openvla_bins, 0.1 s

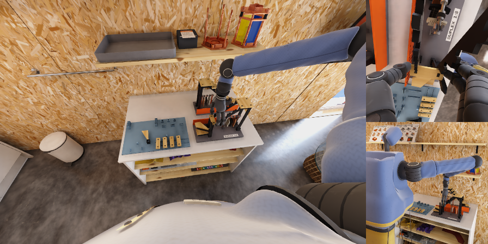R 222 -27 896, 0 64 77, 27 74 -62, 82, tips 0 -49 176, 15 59 178, -15 53 179. Head -9 52. Camera 842, 0 -62 -79

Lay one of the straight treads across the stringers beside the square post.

128 128 128 128 128 128 112 128 128 128 128 128 128 128 128 128 128 128
